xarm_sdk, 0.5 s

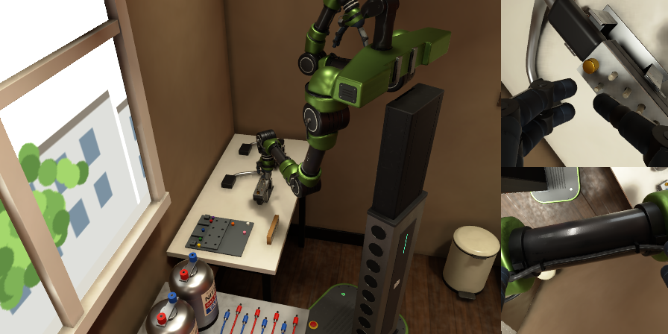R 275 -197 1626, 0 0 -100, 100 0 0, 126, tips 0 -75 146, 12 74 147, -12 74 147. L 566 48 993, 47 -17 -87, -80 34 -50, 14, tips 0 16 145, 12 -15 147, -12 -15 146. Base. Camera -663 1274 2261, 60 -56 -58, -71 -70 -5
right.set_servo_cartesian([275.4, -197.2, 1625.9, -179.8, 0.0, 90.0])
right.set_gripper_position(850)
right.move_thumb(0.0, -74.8, 145.6)
right.move_index(11.5, 73.6, 146.7)
right.move_middle(-11.5, 73.6, 146.7)
left.set_servo_cartesian([566.1, 48.5, 993.3, -150.1, 1.6, -112.2])
left.set_gripper_position(94)
left.move_thumb(0.0, 16.1, 145.5)
left.move_index(11.5, -14.9, 146.6)
left.move_middle(-11.5, -14.9, 146.2)
base.move(0.0, 0.0, 0.0)

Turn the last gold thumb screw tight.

right.set_servo_cartesian([275.6, -197.1, 1625.9, -179.8, 0.0, 90.0])
left.set_servo_cartesian([576.5, 28.4, 984.2, -158.2, 9.3, -135.1])
left.set_gripper_position(93)
left.move_thumb(0.0, 15.9, 145.0)
left.move_index(11.5, -14.7, 146.7)
left.move_middle(-11.5, -14.6, 146.3)
base.move(0.1, 0.1, 0.0)
